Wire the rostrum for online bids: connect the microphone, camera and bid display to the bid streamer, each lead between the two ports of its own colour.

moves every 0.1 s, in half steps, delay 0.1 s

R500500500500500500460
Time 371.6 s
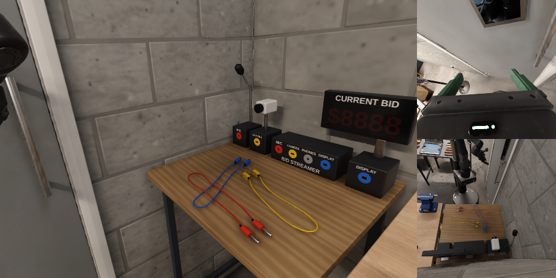C520 R376528352424563515547537580110e392459260

R510500510500504500460
R527500524501512499460
R550500546503524497500
R575500567504534496460
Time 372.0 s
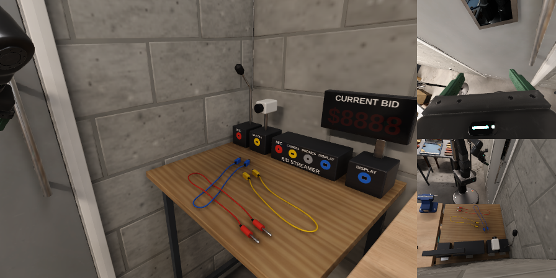C520 R382528357426563523555536576082e391458263

R592502580506536494460
R602502587506536494462
R606502583506538494500
R609500575507538493500
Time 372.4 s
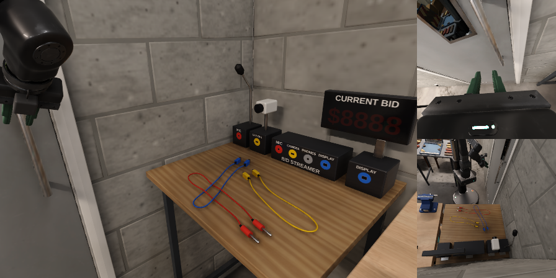C520 R404529375438565544575531559026e393456276

R615498553508538491500
R622496526510542490500
R629494502510546490500
R634492485508548489500
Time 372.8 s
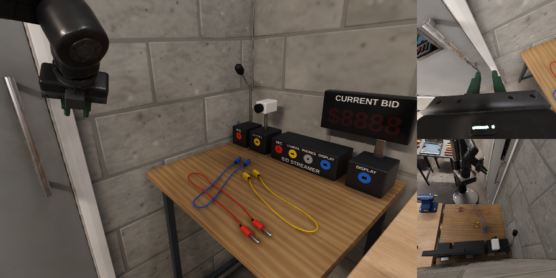C520 R431528382459564565591523535026e394456281

R634494477507548490500
R630492470507548490500
R619492451507546487500
R603490430505546486500
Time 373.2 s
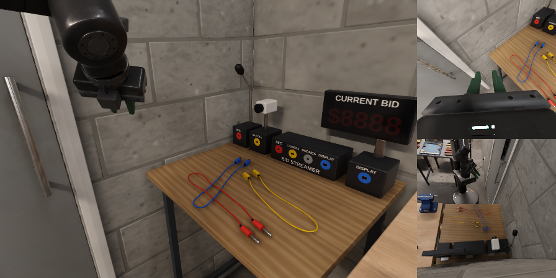C520 R459527375489563577599515502026e392456281

R586488411505548486500
R575486394505548486500
R569486386505548486500
R565486387505548486500
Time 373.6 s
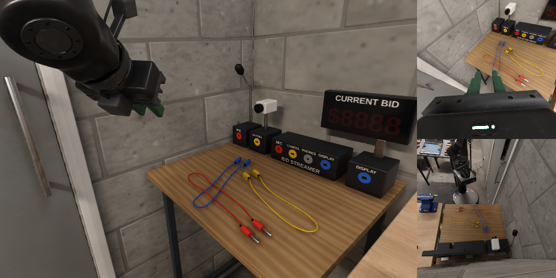C520 R477524353523558578594506468026e380457277

R556488401503542489500
R543492421501532490500
R527496451500522494500
R512498479500512497500
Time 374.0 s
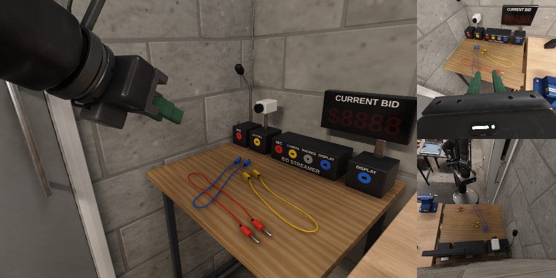C520 R486522335545554571584501446026e372459278

R504500493
hold
hold
hold
hold
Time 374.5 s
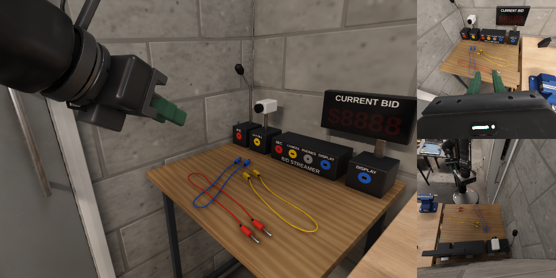C520 R487522334547554570583500444026e372459278

B500499500
B503494502
B507484506
B512473510
B516463514
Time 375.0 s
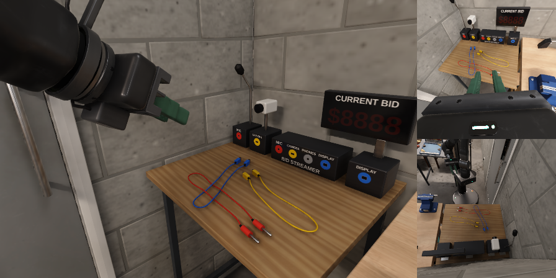C520 R490521335546554570584500445026e379459278

B520455517
B523449519
B525445520
B526443521
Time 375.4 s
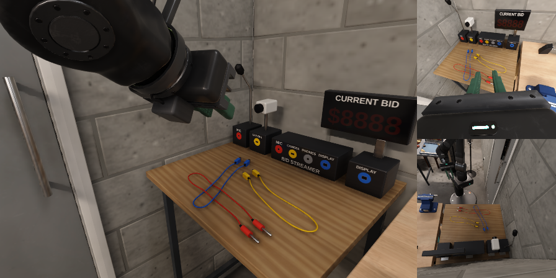C520 R510522341542554573586500450026e402459277

R501500501 B526442522
B525443522
B524447520
B521453517
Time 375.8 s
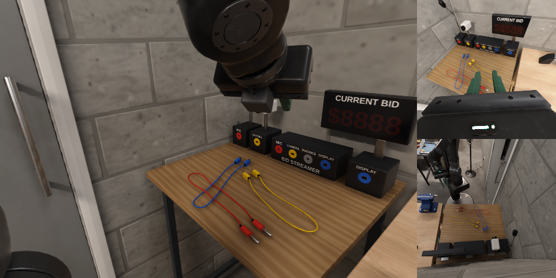C520 R530522348538554575589500455026e423459278

R497498502499500498500 B518460515
B514468512
B509478508
B504489504
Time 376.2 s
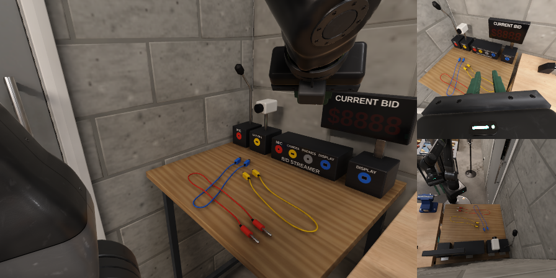C520 R548522356534554577591500459026e445459280

hold
hold
hold
hold
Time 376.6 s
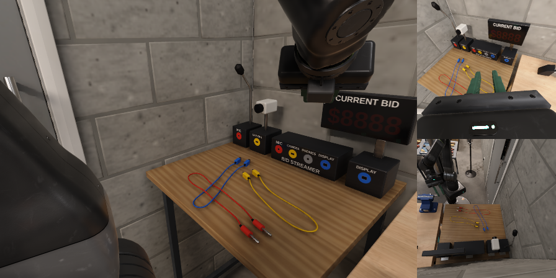C520 R549521356534554577592500460026e446459280

hold
hold
R500500503499498498494
R497506510493488490500
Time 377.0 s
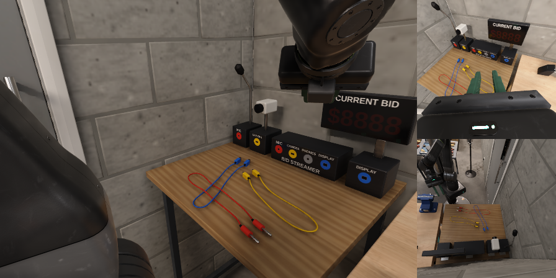C520 R549522356534554577592499460026e446459280

R494514522484474482500
R491524539475456469500
R489534550468440456500
R486538557465428449500
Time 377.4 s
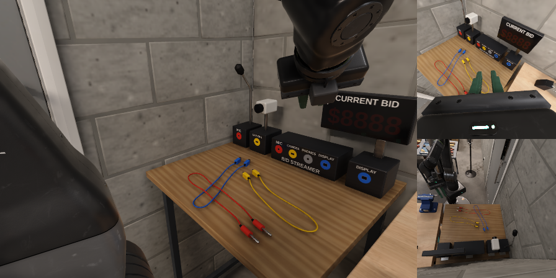C520 R547527364523561576596472493020e454457282

R484540561466420446500
R484540561470416445500
R484540561473414445500
R486540559479414446500
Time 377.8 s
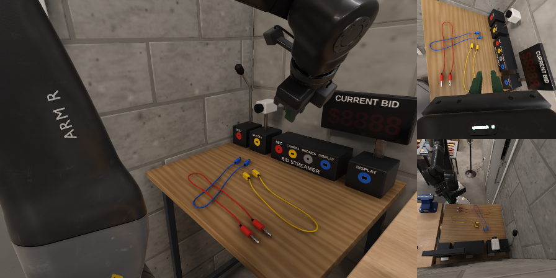C520 R544536377505573568561444556020e468456291

R486540559481412447500
R485538558483410448500
R485538558485408452500
R488538558489408454500
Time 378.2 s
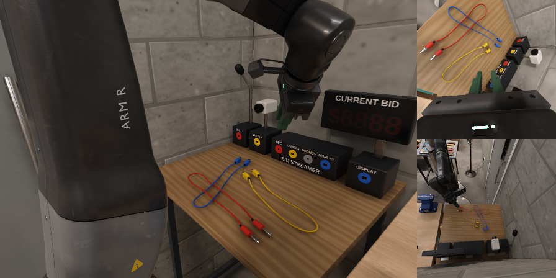C520 R541543388494581558497442581020e477456300

R488538558493408456500
R486538557494406457500
R486538557495406459500
R489538557496406461500
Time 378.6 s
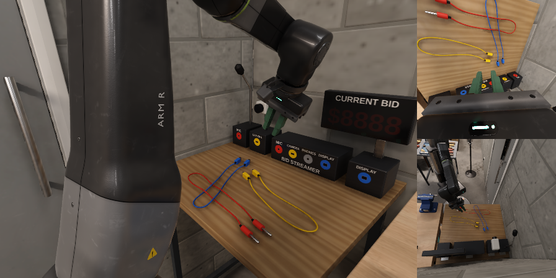C520 R539553403484589543421463549020e488460319

R489536557498404462500
R488536555500402466500
R489536557501404467500
R491538556502404469500
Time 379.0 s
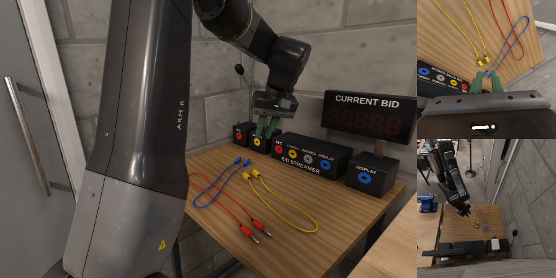C520 R537562416482594529403488480020e493466334

R491536556502402472500
R491536556501402474500
R491536556502404476500
R491536556502404479500
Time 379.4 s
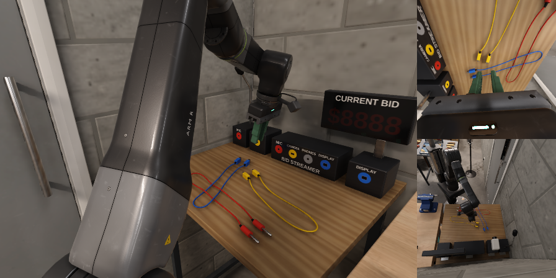C520 R535570429484597517442505418020e496475349

R492536557502404479500
R492536557500404480500
R490534559502404482500
R492536557500404483500
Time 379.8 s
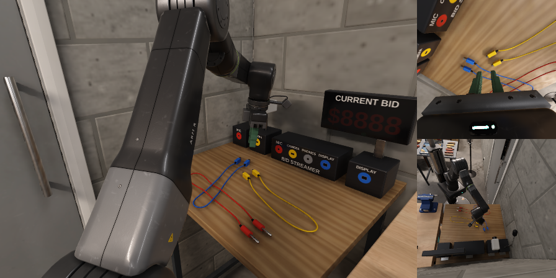C520 R533579442490599507514508401020e495486363

R494536556498406484500
R493536555498412487500
R495538548497422490500
R496540535500442493500
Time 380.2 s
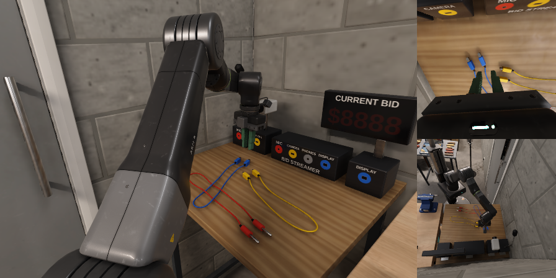C520 R532587455498600500573502431020e494498376

R497542520499464496500
R499534508500484497500
R498526501
R499514498
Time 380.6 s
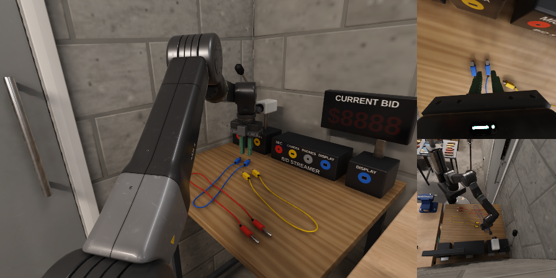C520 R532595458500600500583500445020e494503379

R499504498
R499500498
hold
hold
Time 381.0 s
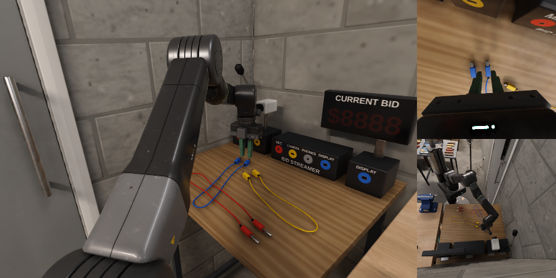C520 R532596458500600500583500444020e494504380

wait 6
R498496497
hold
hold
hold
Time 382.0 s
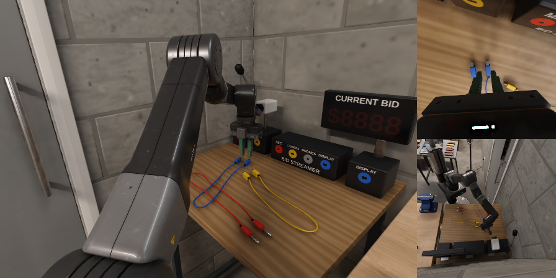C520 R532596457500600500583500444020e494503379

R494506499489500485500
R490512500482500471500
R490520500482500471500
R496526495486500478500
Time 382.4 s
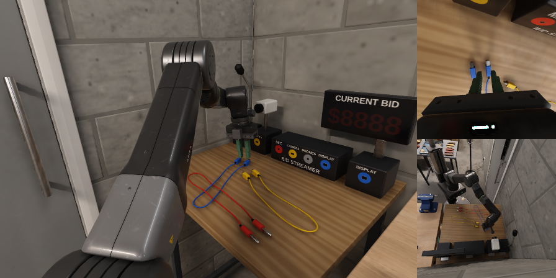C520 R530599458515598490582482445020e489508383

R501526494492500489500
R502522496
R504514495
R510516493
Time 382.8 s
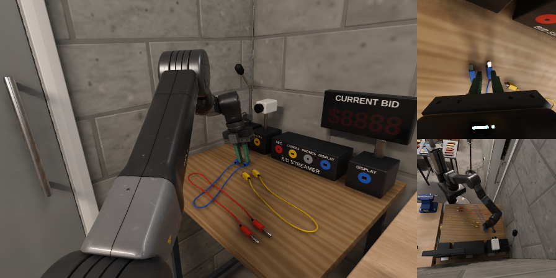C520 R530602457520597487580476446020e487510385

R513516491
R515516489
R512518489
R507518493
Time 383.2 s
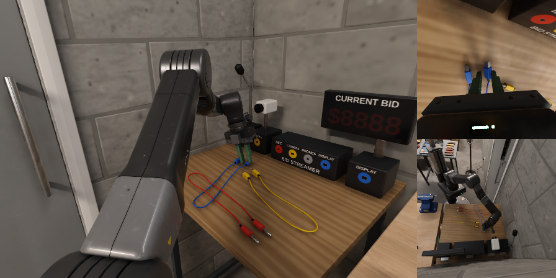C520 R533602455521597486580475446020e489510385

R504512495506500508500
R508500494511500515500
R508500494513500518500
R507498493514500519500
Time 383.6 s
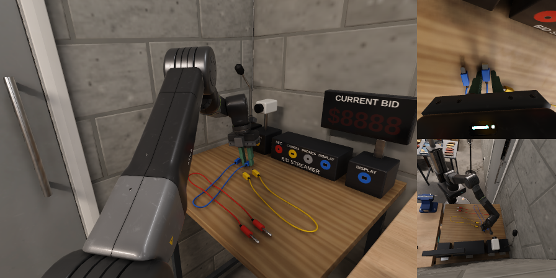C520 R534604455513599490582484445020e491509384

R505498494514500519500
R504496495515502514500
R500496497522508499500
R500496500530514483500
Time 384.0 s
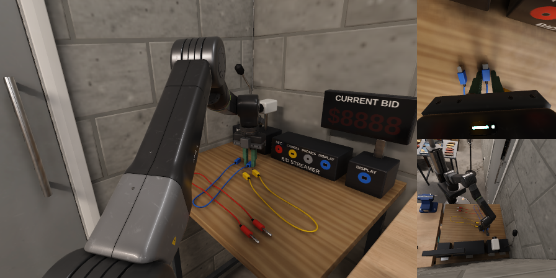C520 R535604454504600505581500442020e495502378

R502494499535520470500
R502492499539522465500
R501492502537520466500
R501494502532518469500
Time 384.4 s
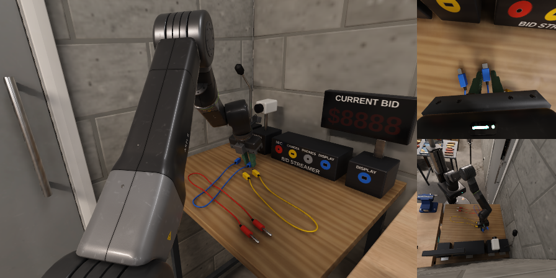C520 R536603454529591528571499430020e488492372

R501496502527512473500
R500496500522506476500
R498498501519502479500
R498498501519500482500
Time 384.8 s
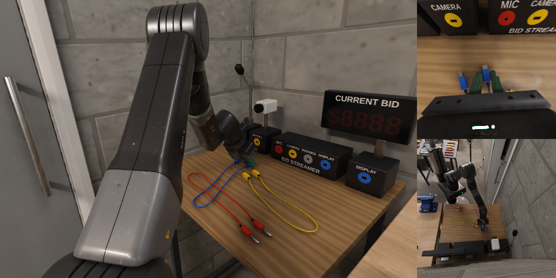C520 R536602455547578541567499425020e488491371

R500498500519500482500
R503498500519500482496
R503498500517500483500
R501496502516498484500
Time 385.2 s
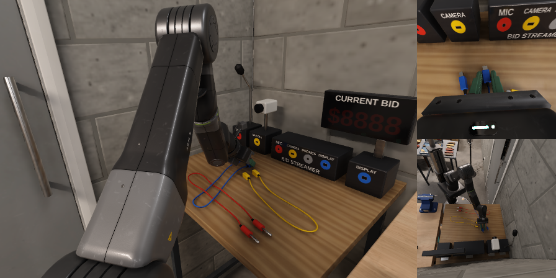C520 R536603455557565550566499425017e492492371

R498498501510498490500
R500500500
R500504500
R500508500
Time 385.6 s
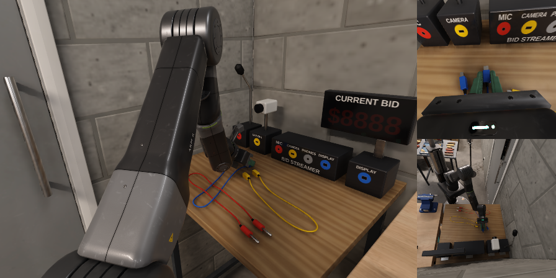C520 R536602455560560553567500426017e494493371

R500512500
R502510499
hold
R502510499498500501492
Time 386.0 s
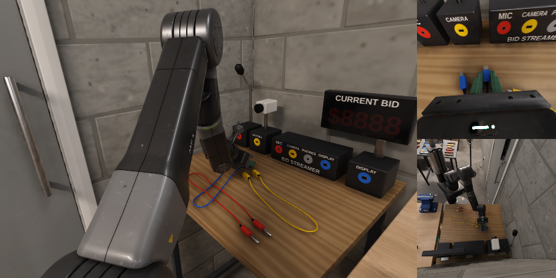C520 R536603455560559554567500426017e494494372

R502508499498500501492
R500508500498500501492
hold
hold
R502506499
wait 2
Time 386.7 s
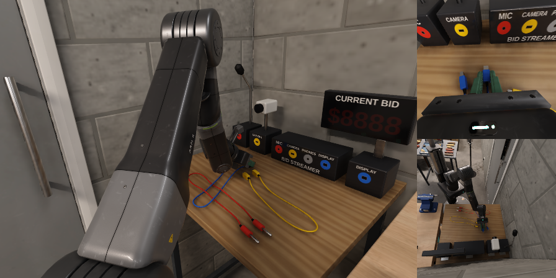C520 R536603455560560554567500426016e494494372

hold
R502492499
R503476498
R509450491
R518434480502502499500
R540434459503502498500
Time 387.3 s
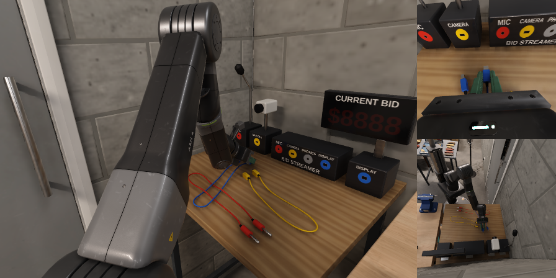C520 R538596454560560553567500426016e493488366

R561442441503502498500
R579456426503502498500
R590472416503504498500
R593488411503506500500
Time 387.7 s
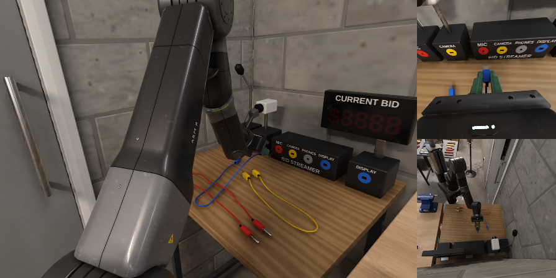C520 R550586443561558554566500425016e499481356

R591500410500506500500
R588514417497506502500
R583524428497506502500
R571526454496504501500
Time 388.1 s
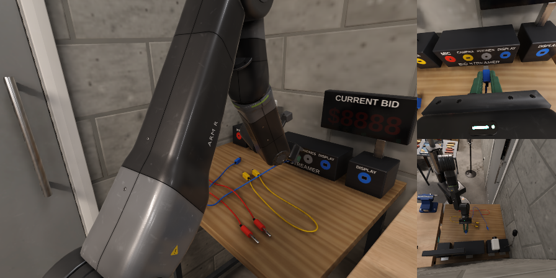C520 R572586422563558551562501422016e514478343

R555524480
R537518500498502501500
R523512508
R510504507
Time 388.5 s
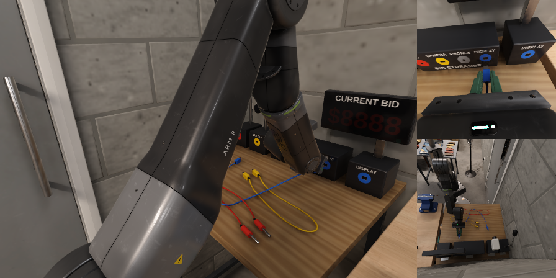C520 R584592419564560548561500421016e520482343

hold
R498498501502500499500
hold
R499498498
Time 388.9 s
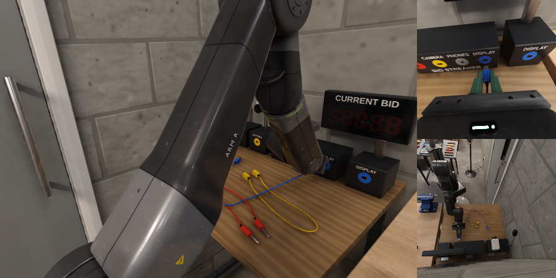C520 R585592419564560549561500420016e521483344

hold
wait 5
R498498501
R501496504
R505496506
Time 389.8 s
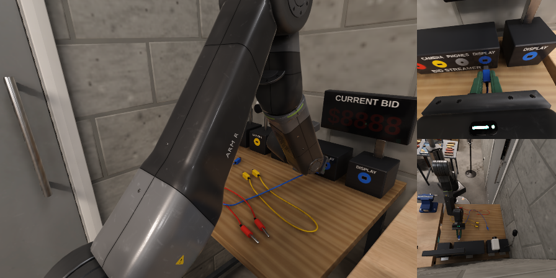C520 R585592420564560549561500420016e521483344

R506498508
R506498505
R506498505
R506498505
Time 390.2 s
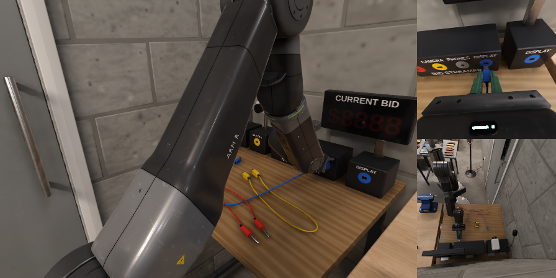C520 R586592421564560549561500420016e522484344

R506498505
R506498505
R506498505
R506498505
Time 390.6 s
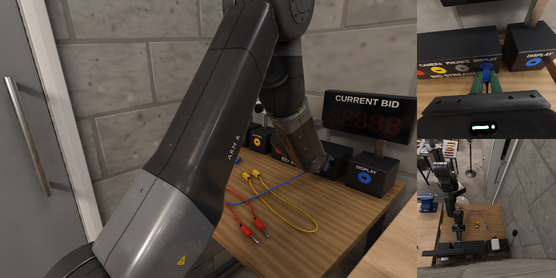C520 R588592423564560548561500420016e522485345

R507498507
R510498507
R510498507
R513498511
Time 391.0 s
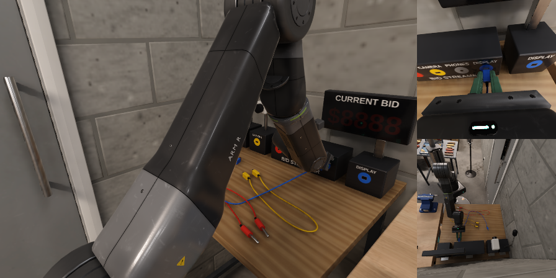C520 R590592424564560548561500420016e523486346

R514498512
R514498512
hold
hold
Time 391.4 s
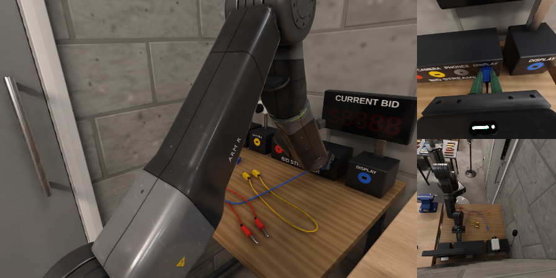C520 R591592424563560548561500420016e523486346

R505498504
R501498502
R497498500
R495498496
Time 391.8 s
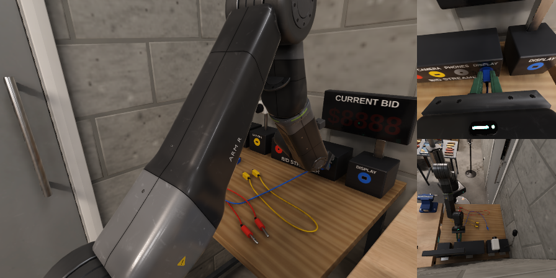C520 R591592424564560548561500420016e523486346

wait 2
R496498498500500500511
hold
R496496498
hold
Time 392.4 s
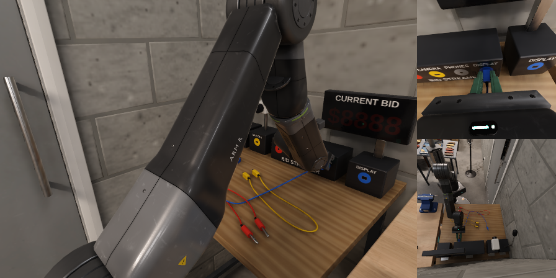C520 R591592424564559549561500420016e523486346

hold
R499498498
hold
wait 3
R495490496
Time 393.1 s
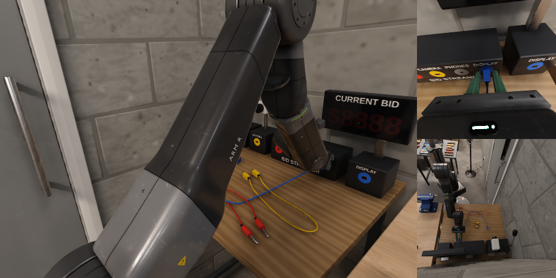C520 R590592424564560549561500420027e523486346

R491482494
R484470492
R478462494499500498493
R466458505497500492500
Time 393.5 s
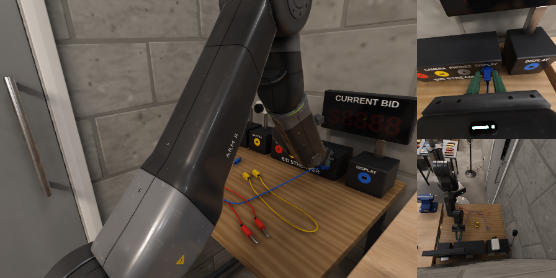C520 R588586423564559549561499420027e519482343

R452462519493502487500
R439466534488506484500
R430472543482508478500
R426478548474512481500
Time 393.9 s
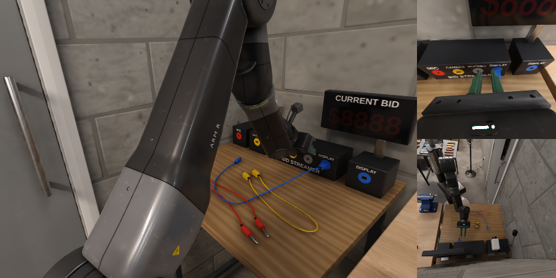C520 R575579430572555541557485419020e506480350

R423484548469514488500
R419494548466516497500
R418500547466516507500
R415510546466514525500
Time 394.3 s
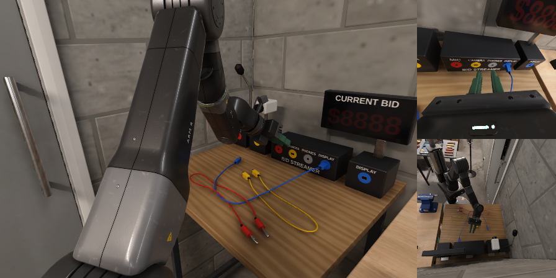C520 R559577441577561519549464420020e490484363

R412514549466510539500
R409522551470502554500
R407530549474494566500
R411532547481482573500
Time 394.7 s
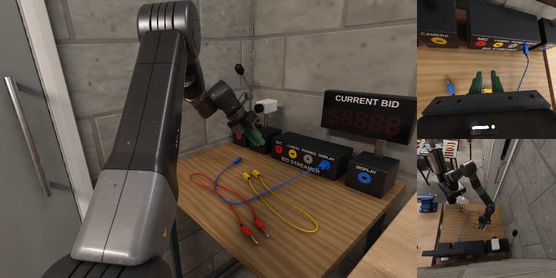C520 R539583452548588500561467428020e484492373

R415532546489474574500
R434534538496474562500
R457538526499480543500
R479536512500490524500
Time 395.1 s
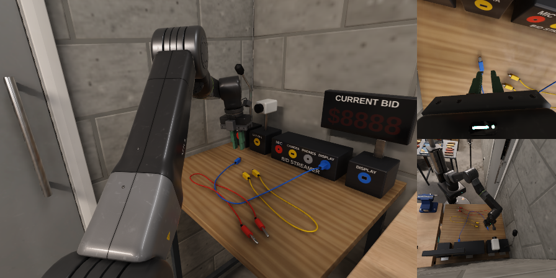C520 R524591461505600499582496442020e488502380

R494530502501496509500
R500518497
R500506497501500502500
R500502497
